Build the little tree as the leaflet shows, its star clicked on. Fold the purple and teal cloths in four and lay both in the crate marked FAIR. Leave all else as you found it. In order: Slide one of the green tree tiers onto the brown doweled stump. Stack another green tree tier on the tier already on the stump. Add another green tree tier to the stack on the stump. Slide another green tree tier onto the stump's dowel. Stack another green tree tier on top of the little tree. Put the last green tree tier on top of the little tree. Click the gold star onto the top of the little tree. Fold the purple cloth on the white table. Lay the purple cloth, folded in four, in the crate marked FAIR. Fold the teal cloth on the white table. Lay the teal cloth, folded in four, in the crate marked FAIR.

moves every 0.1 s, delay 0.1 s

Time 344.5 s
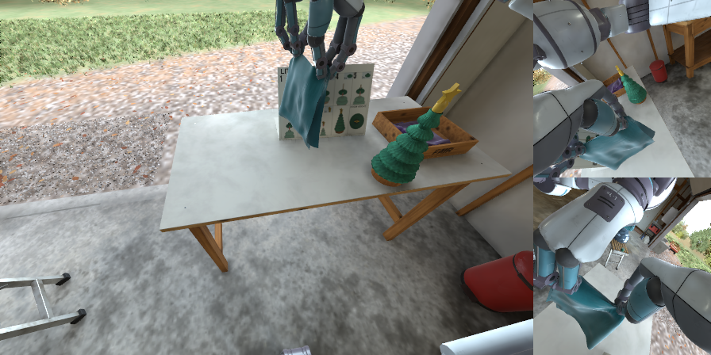C551 R526533383500600500405500470000t520547652i530559654m504558653e623512320 L536532352500600499405500470000t525439651i529420653m504438655e406497306 E490550

R538457500500497499500e507484490 L539458500501498500500
R538457499 L539458500501498499500
R537457498500498499500 L539458499501498499500
R537457499500498500500 L538458500500497500500
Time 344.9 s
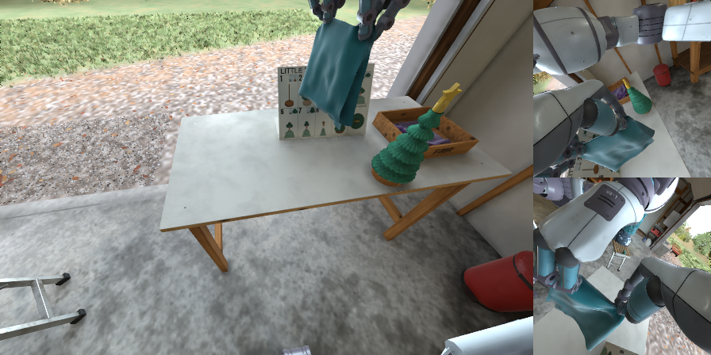C551 R539518383500600500405500468000t520547652i530559654m504558653e625507316 L549517352500600500405500468000t525439651i529420653m504438655e422486308 E490550

R537458499500497500500e500483494 L538458500e543474497
R536458499e499480494 L537459500501498500500e542475495
R533462499500498499500t506532486e497482495 L534463499501498499500e538479494
R528468499e496485497 L529469499e534483494
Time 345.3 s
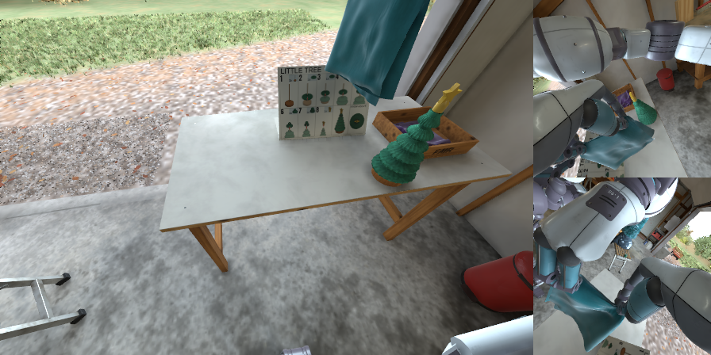C551 R554499382499600500406499465000t519547652i530559654m504558653e625501314 L566499352500600500406499465000t525439651i529420653m504438655e439477306 E490550

R521476500 L522476501e527486494
R515481500500499499500 L516481501501499500500e520485492
R508489500 L508490501e510489494
L503496500
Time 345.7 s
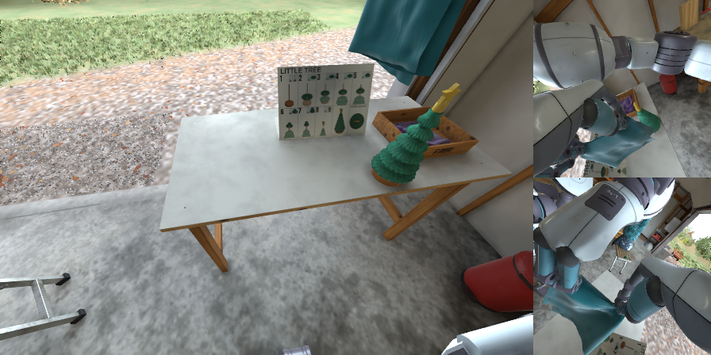C551 R561492382499600500407499464000t519547652i530559654m504558653e624497313 L573492351499600500407500464000t525439651i529420653m504438655e448471304 E490550

hold
hold
hold
R500500501
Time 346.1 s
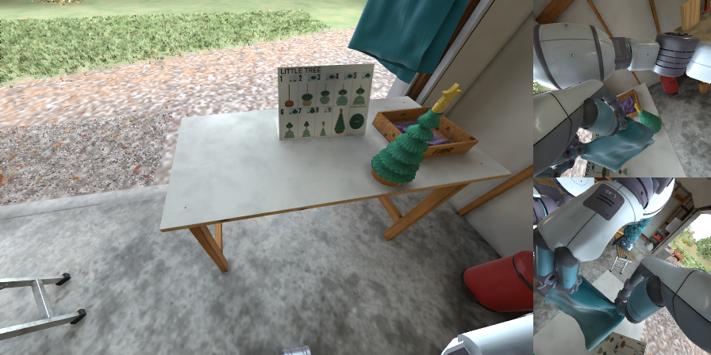C551 R562492382500600500407500464000t519547652i530559654m504558653e625497313 L574492352500600500407500464000t525439651i529420653m504438655e448471303 E490550

hold
hold
hold
hold
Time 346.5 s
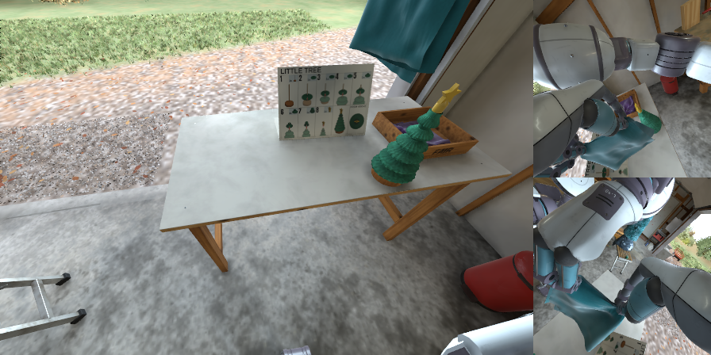C551 R562492382500600500407500464000t519547652i530559654m504558653e624497313 L574492352500600500407500464000t525439651i529420653m504438655e448471304 E490550

hold
hold
hold
hold
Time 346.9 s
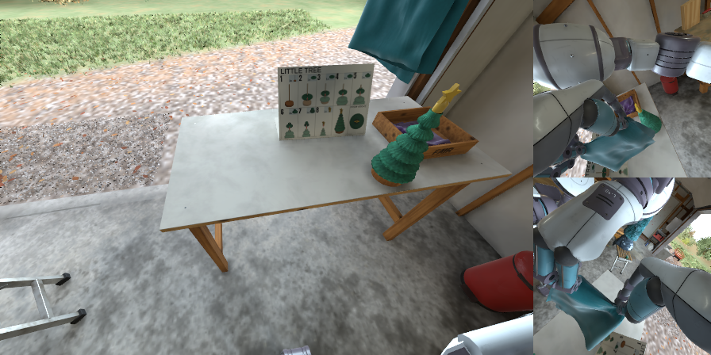C551 R562492382500600500407500464000t519547652i530559654m504558653e624497313 L574492352500600500407500464000t525439651i529420653m504438655e448471303 E490550

hold
hold
hold
hold
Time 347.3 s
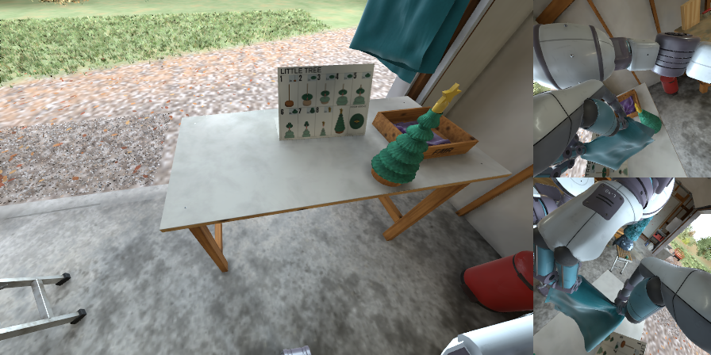C551 R562492382500600500407500464000t519547652i530559654m504558653e624497313 L574492352500600500407500464000t525439651i529420653m504438655e448471303 E490550

hold
hold
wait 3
B501499500
B502496499
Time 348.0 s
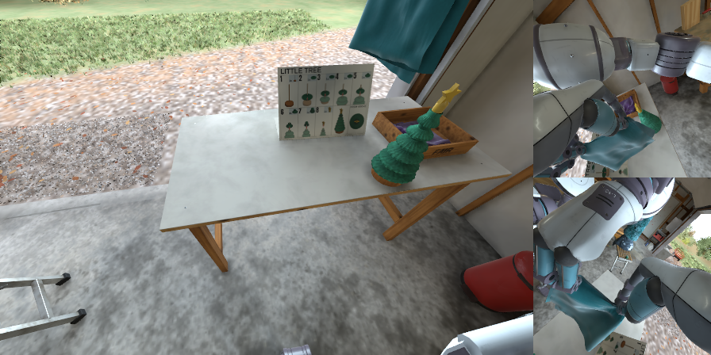C551 R562492382500600500407500464000t519547652i530559654m504558653e624497313 L574492352500600500407500464000t525439651i529420653m504438655e448471304 E490550

B504493498
B505490498
B507488497
B509485497
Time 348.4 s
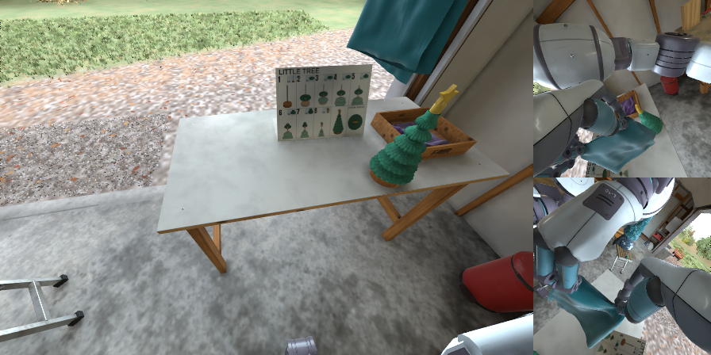C551 R562492382500600500407500464000t519547652i530559654m504558653e624497313 L574492352500600500407500464000t525439651i529420653m504438655e448471304 E490550

B511482496
B512480496
B513477495
B515475494
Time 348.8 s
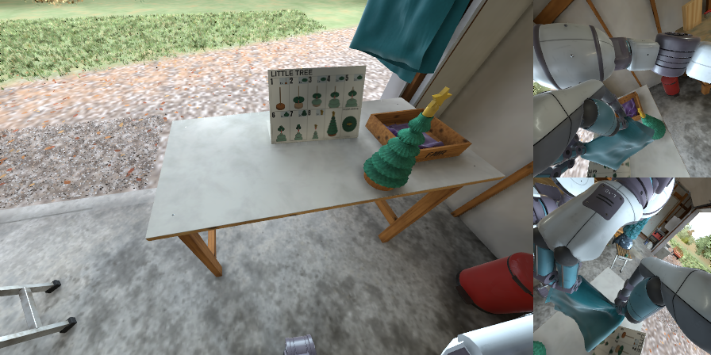C551 R562492382500600500407500464000t519547652i530559654m504558653e625497313 L574492352500600500407500464000t525439651i529420653m504438655e448471304 E490550

B516472493
B517470493
B518468493
B520466492
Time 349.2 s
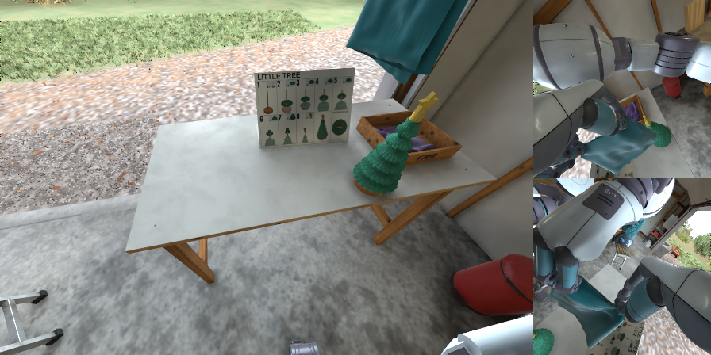C551 R562492382500600500407500464000t519547652i530559654m504558653e626497314 L574492352500600500407500464000t525439651i529420653m504438655e450471305 E490550

B521464491
B522463491
B522462492
B523460491
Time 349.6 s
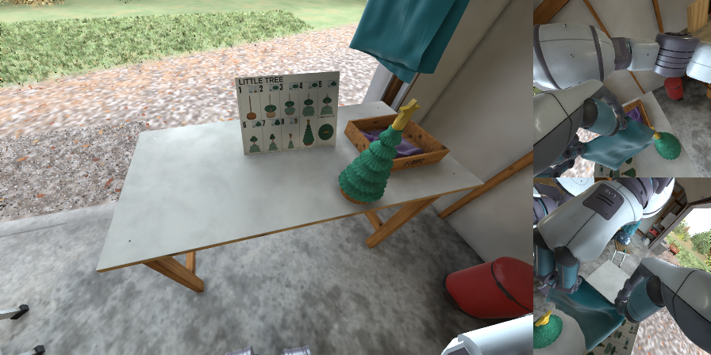C551 R562492382500600500407500464000t520547652i530559654m504558653e624497313 L574492352500600500407500464000t525439651i529420653m504438655e448471303 E490550

B524459491
B524458490
B524457490
B525457490
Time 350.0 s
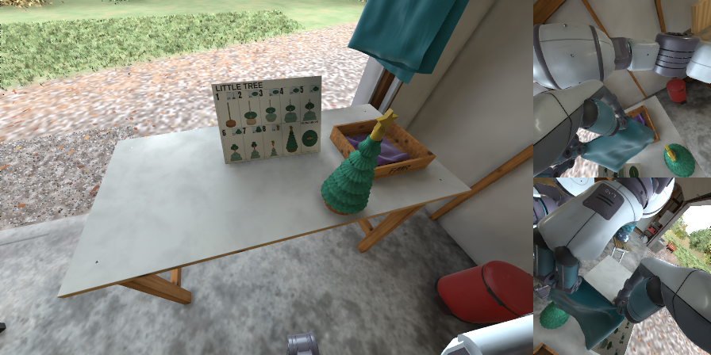C551 R562492382500600500407500464000t520547652i530559654m504558653e627497314 L574492352500600500407500464000t525439651i529420653m504438655e450471305 E490550

B525457490
B525457490
B525456490
B525457491
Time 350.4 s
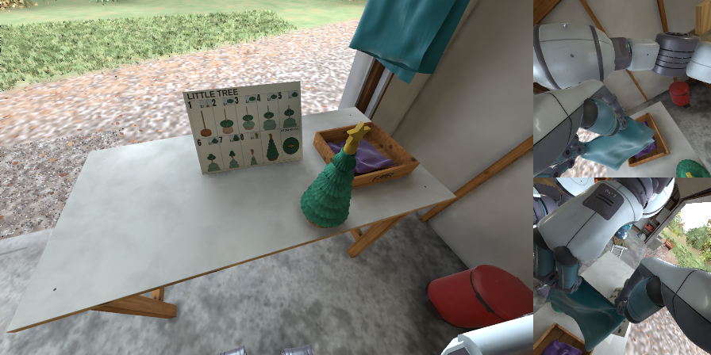C551 R562492382500600500407500464000t520547652i530559654m504558653e624497313 L574492352500600500407500464000t525439651i529420653m504438655e448471303 E490550

B525457491
B524458490
B524459490
Rt506532486 B523460491
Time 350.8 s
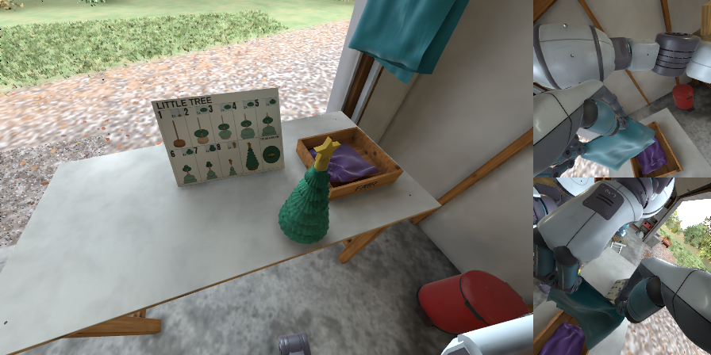C551 R562492382500600500407500464000t520547652i530559654m504558653e626497314 L574492352500600500407500464000t525439651i529420653m504438655e450471305 E490550

B522462491
B521463492
B521465492
B520466492
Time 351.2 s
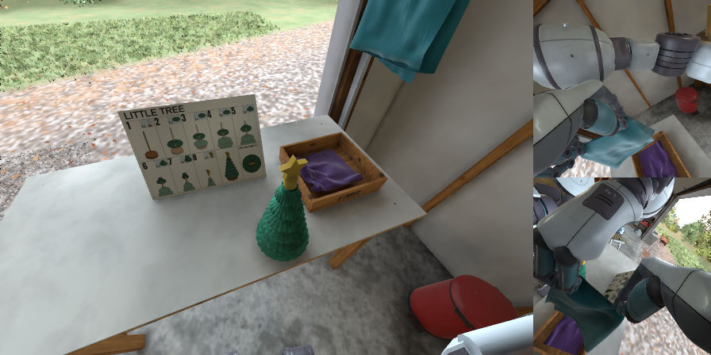C551 R562492382500600500407500464000t520547652i530559654m504558653e626497314 L574492352500600500407500464000t525439651i529420653m504438655e450471305 E490550

B518468492
B517470493
B516473494
B515475494
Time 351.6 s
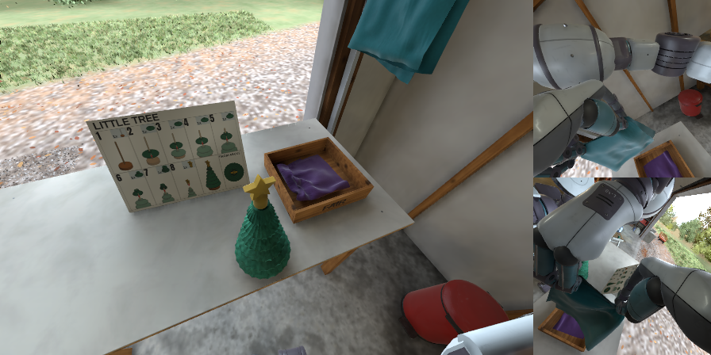C551 R562492382500600500407500464000t520547652i530559654m504558653e625497314 L574492352500600500407500464000t525439651i529420653m504438655e449471304 E490550

B513477495
B512480496
B510483496
B509486496
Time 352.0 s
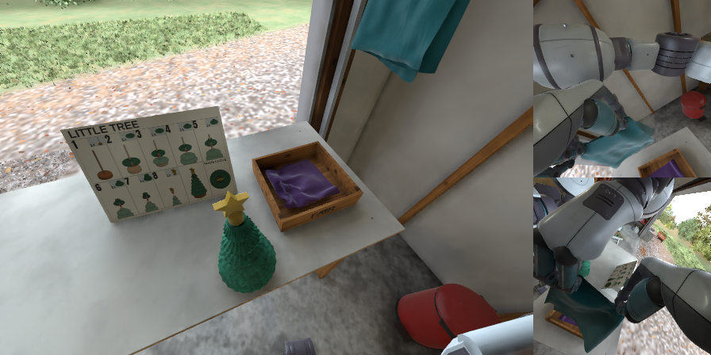C551 R562492382500600500407500464000t520547652i530559654m504558653e625497313 L574492352500600500407500464000t525439651i529420653m504438655e449471304 E490550

B507488497
B505491498
B503494499
B502497500
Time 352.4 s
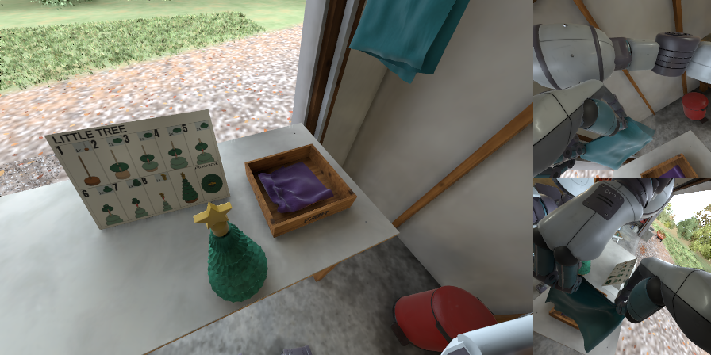C551 R562492382500600500407500464000t520547652i530559654m504558653e624497313 L574492352500600500407500464000t525439651i529420653m504438655e448471303 E490550

hold
hold
hold
hold
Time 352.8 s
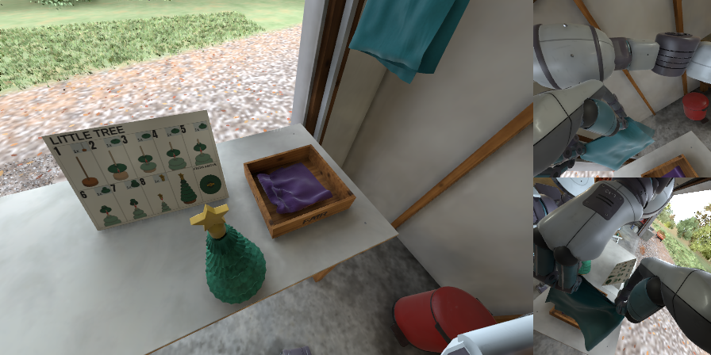C551 R562492382500600500407500464000t520547652i530559654m504558653e624497313 L574492352500600500407500464000t525439651i529420653m504438655e448471303 E490550

hold
L501500500
L500500500
hold
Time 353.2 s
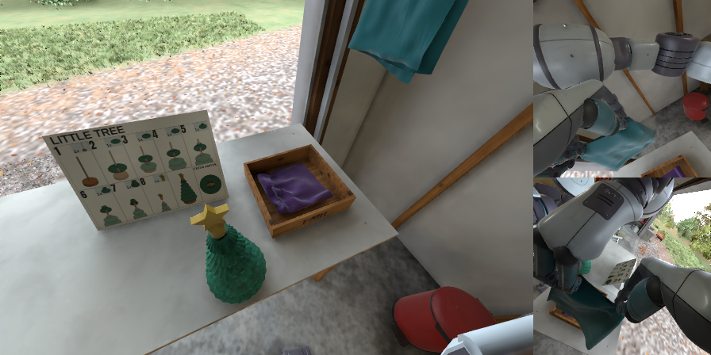C551 R562492382500600500407500464000t520547652i530559654m504558653e624497313 L574492352500600500407500464000t525439651i529420653m504438655e448471303 E490550

hold
hold
hold
hold
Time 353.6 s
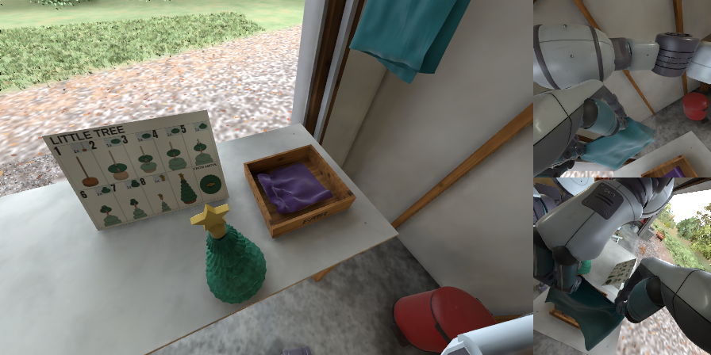C551 R562492382500600500407500464000t520547652i530559654m504558653e624497313 L574492352500600500407500464000t525439651i529420653m504438655e448471303 E490550

hold
hold
hold
hold
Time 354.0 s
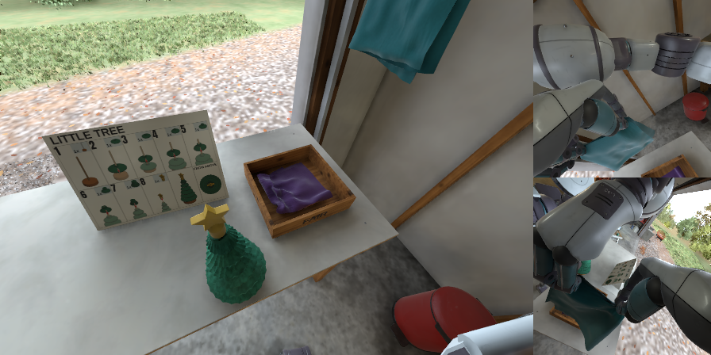C551 R562492382500600500407500464000t520547652i530559654m504558653e624497313 L574492352500600500407500464000t525439651i529420653m504438655e448471303 E490550

hold
hold
hold
hold
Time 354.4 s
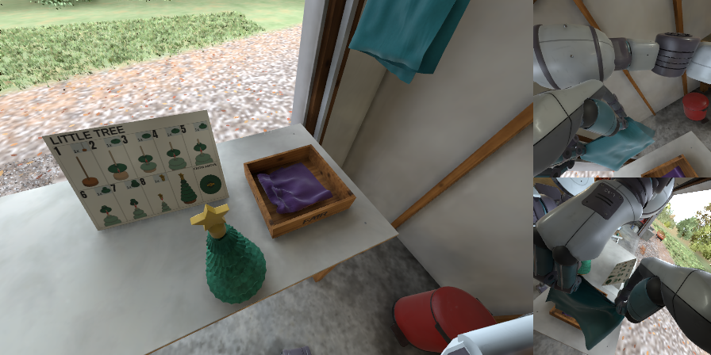C551 R562492382500600500407500464000t520547652i530559654m504558653e624497313 L574492352500600500407500464000t525439651i529420653m504438655e448471303 E490550

hold
hold
hold
hold
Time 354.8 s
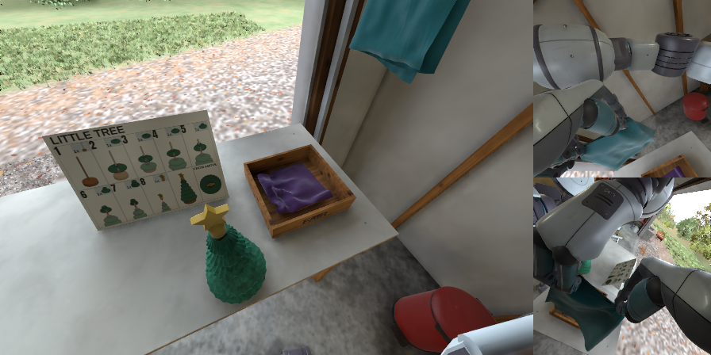C551 R562492382500600500407500464000t520547652i530559654m504558653e624497313 L574492352500600500407500464000t525439651i529420653m504438655e448471303 E490550

hold
hold
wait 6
R501508500 L500508501e497498498
R502517501 L501517501e496500500
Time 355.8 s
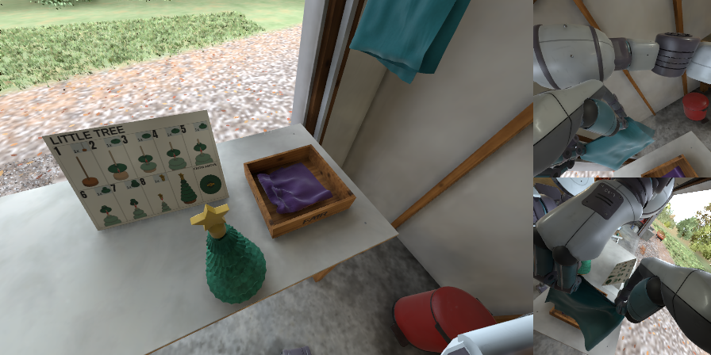C551 R562492382500600500407500464000t520547652i530559654m504558653e625497313 L574492352500600500407500464000t525439651i529420653m504438655e448471303 E490550

R503528502 L502528502e494506504
R504534503 L504535502e494511507
R505543503 L504545503e493515509
R506549503 L505551503e494518511
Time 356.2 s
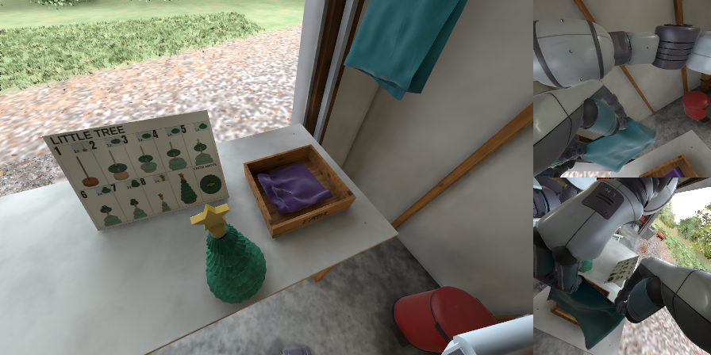C551 R563508383500600500407500463000t520547652i530559654m504558653e630504311 L575508352500600500407500463000t525439651i529420653m504438655e446474305 E490550

R506552503 L505554503e495519511
R506553502 L506555502e496521511
R506554502 L506555502e498521511
R506554503 L505555502e499521511
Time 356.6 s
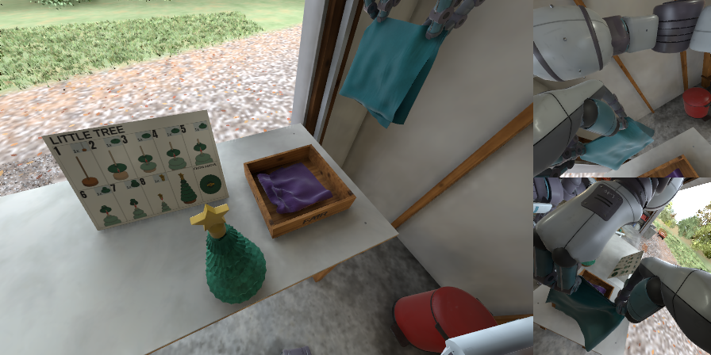C551 R566529383500600500407500463000t520547652i530559654m504558653e637514308 L578529353500600500407500463000t525439651i529420653m504438655e445482310 E490550

R506554503 L505555502e501521511
R506554503 L505556502e500524511
R506553503 L506556503e502532514
R506554503 L506556502e500544517
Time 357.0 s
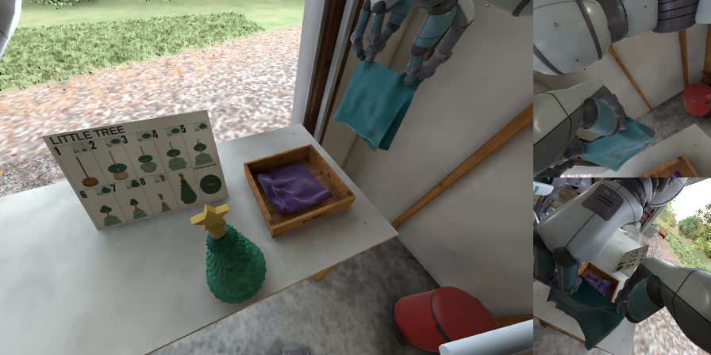C551 R568548384500600500407500463000t520547652i530559654m504558653e642522306 L580548354500600500407500463000t525439651i529420653m504438655e445492314 E490550

R506554503501501500500 L506556502
R506552503 L505554502500501500500e502545514
R505546502 L505548502e502545512
R504539502 L504542501
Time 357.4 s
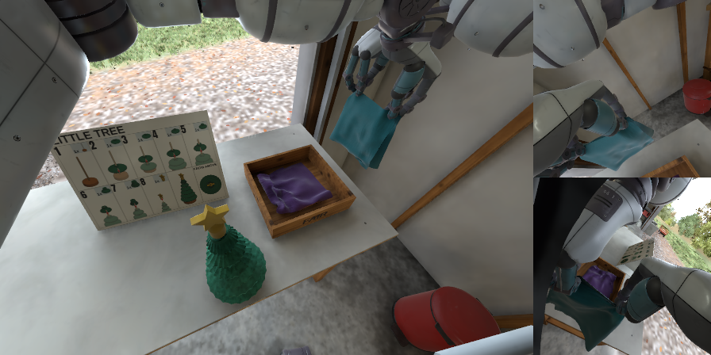C551 R571571385500600500407500464000t520547652i530559654m504558653e645530303 L583571355500600500407500464000t525439651i529420653m504438655e446510320 E490550

R503531502e502507499 L503533501e501532506
R502523501e502505498 L502524500e499530505
R501512501 L501515499e500524504
L500507499e500512502
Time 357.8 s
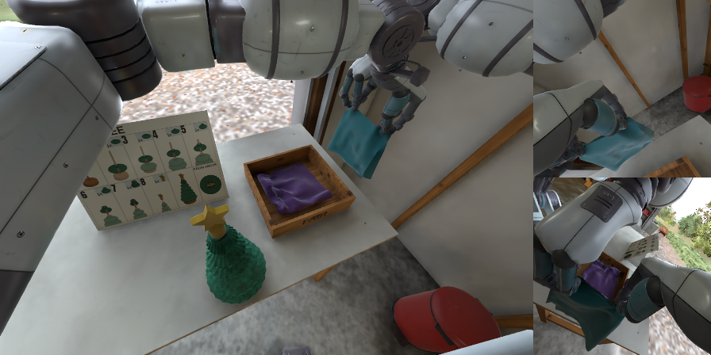C551 R572579385500600500407500464000t520547652i530559654m504558653e646532302 L583579355500600500407500464000t525439651i529420653m504438655e447521322 E490550

Le498503500
hold
hold
hold
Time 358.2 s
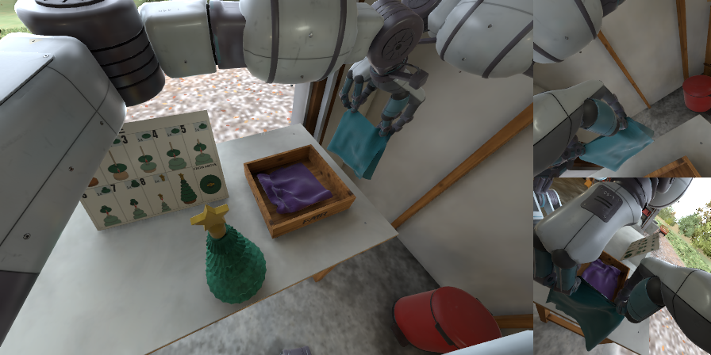C551 R572579385500600500407500464000t520547652i530559654m504558653e646533303 L583579355500600500407500464000t525439651i529420653m504438655e447522322 E490550

hold
hold
hold
hold
hold
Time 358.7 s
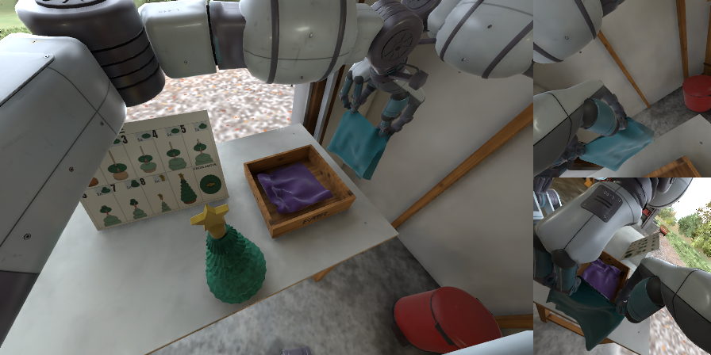C551 R572579385500600500407500464000t520547652i530559654m504558653e646533303 L583579355500600500407500464000t525439651i529420653m504438655e447522322 E490550

hold
R497507499 L497508498
R493514498 L492516497
R485521495 L485523494e484509500
R477522493 L477524492e476509499
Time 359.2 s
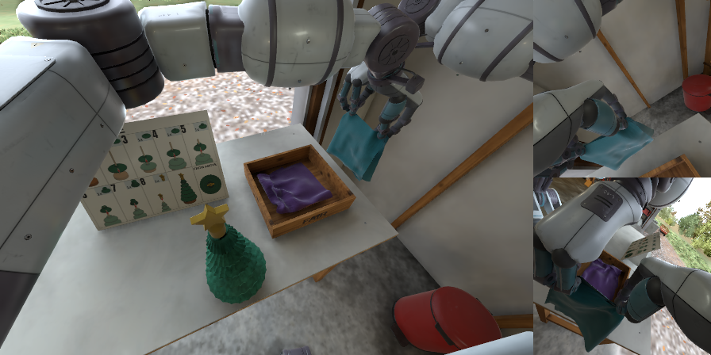C551 R569584384500600500407500464000t520547652i530559654m504558653e646534303 L581584354500600500407500464000t525439651i529420653m504438655e444524322 E490550

R468525488 L468526488e466508497
R461525485 L460527484e458510495
R455522483500500501500 L455525482e454509493
R452520482 L452522481499500500500e453508491
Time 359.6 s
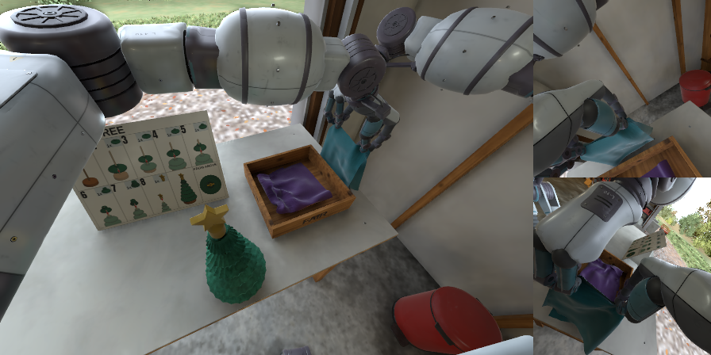C551 R557593380501600500407501464000t520547652i530559654m504558653e644537305 L569593350500600501407500464000t525439651i529420653m504438655e429528321 E490550

R453519482 L454520481e453507489
R455518484 L457518482e457508488
R459518485 L461519484e462510488
R463519486 L464520485e465510488
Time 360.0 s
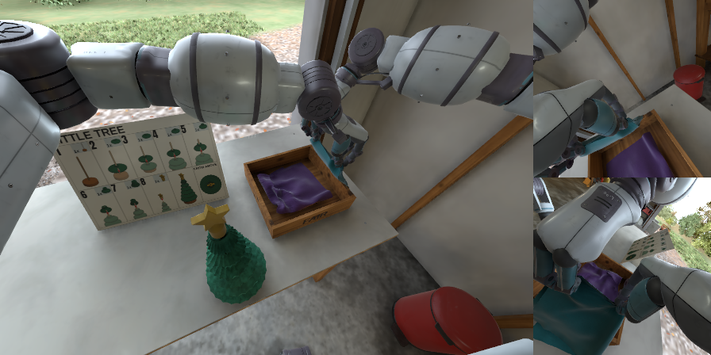C551 R537602372501600500407500464000t520547652i530559654m504558653e640540310 L549602342500600501407500464000t525439651i529420653m504438655e411531316 E490550

R465518487 L466520486e469510488
R467518487 L468520487e469510487
R467518488 L469519487e472509487
R469519489 L470519488e471510486
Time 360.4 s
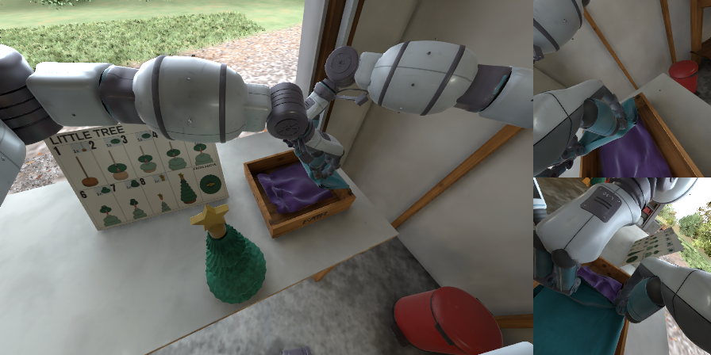C551 R524609367500600500407500464000t520547652i530559654m504558653e635542314 L536609337500600501407500464000t525439651i529420653m504438655e399535311 E490550

R471520489 L472520488e475511487
R474518492 L475519490e479509488
R479519492 L480520492
R483518494 L484520493
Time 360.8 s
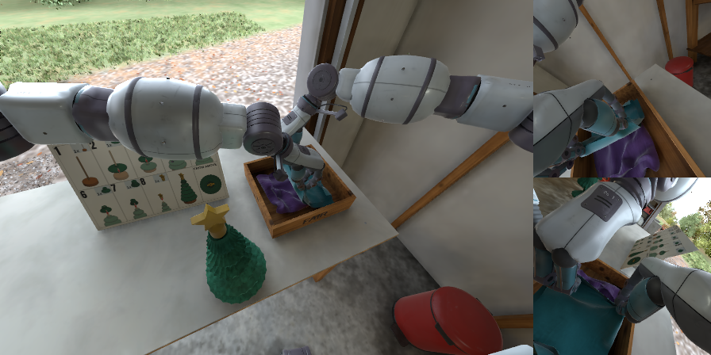C551 R514617363500600500407500464000t520547652i530559654m504558653e630545318 L526617333500600501407500464000t525439651i529420653m504438655e390538306 E490550

R487519495 L487521494
R488518497 L490520495
R491517498500500500500e494504504 L492517497
R492514498 L493515497
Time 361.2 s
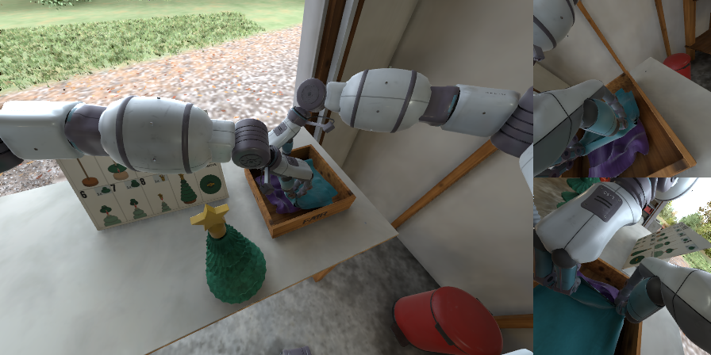C551 R509625361500600500407500464000t520547652i530559654m504558653e626549320 L521624331500600500407500464000t525439651i529420653m504438655e386543303 E490550

R494510499 L495512498
R496508499 L496510497
R498505500
R499501501
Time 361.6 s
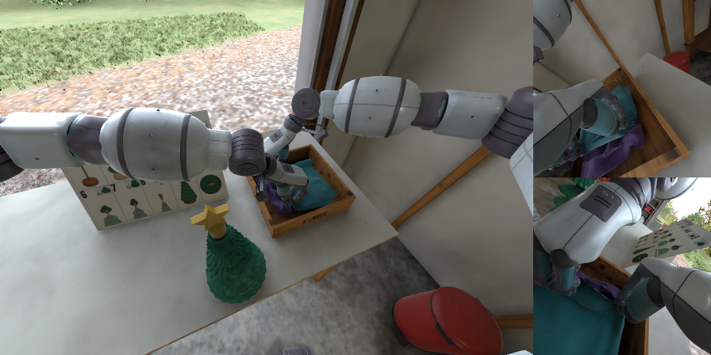C551 R507628360500600500407500464000t520547652i530559654m504558653e625550321 L519628330500600500407500464000t525439651i529420653m504438655e384546302 E490550

hold
hold
hold
Rt505529488i499482491m503494496 Lt500476488i500514496m503510494
Rt504514495i500497497m502504499 L500501500t499495496i500509498m502499497
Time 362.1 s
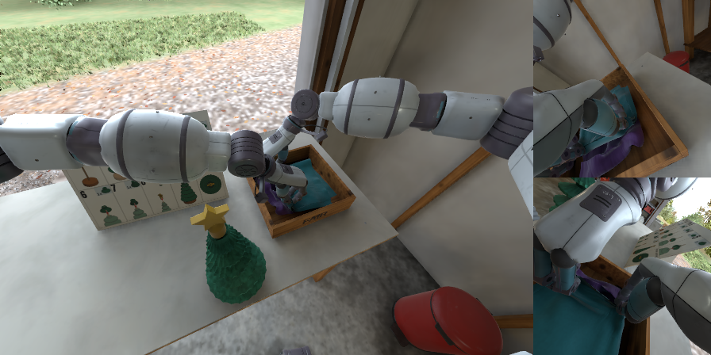C551 R507628360500600500407500464000t519548652i529560654m506559653e625550321 L519628330500600500407500464000t525439651i530420653m505437655e384546302 E490550

Rt502496500i500513501m500517501 Lt497516501i500503501m501487499
Rt502489501i500518501m500518501 Lt496524502i500501501m501486500
Rt502485502i500518500m500516501 Lt496524502m501485500
Rt500491501i500509500m500507500 Lt498512501m500493501
